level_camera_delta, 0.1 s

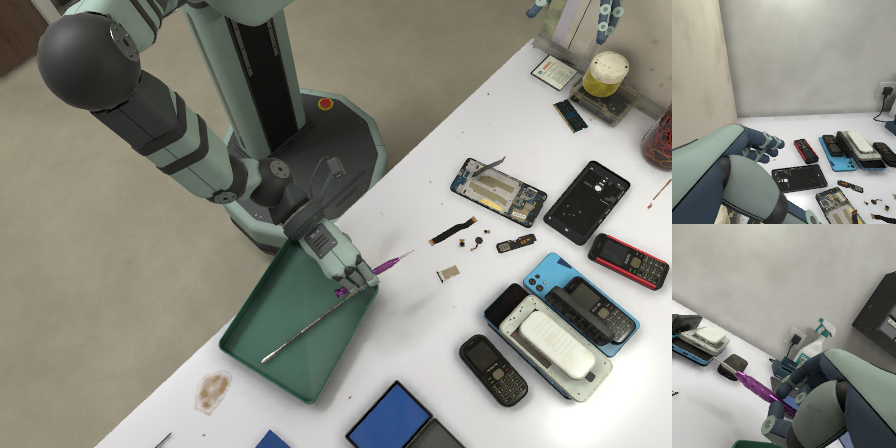R 2 720 239, 54 79 -28, 37 -52 -77, 1, tips 15 28 90, 16 46 92, 5 37 56, -9 35 50. L 282 564 552, -39 66 -65, -86 -1 50, 81, tips 13 10 103, 18 -89 104, 3 -89 105, -11 -90 102. Camera 803, -6 91 41, 100 7 0

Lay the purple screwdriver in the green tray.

R447503490508498504499t501504498i501496498m500501499r500500500 L499500500500500500500
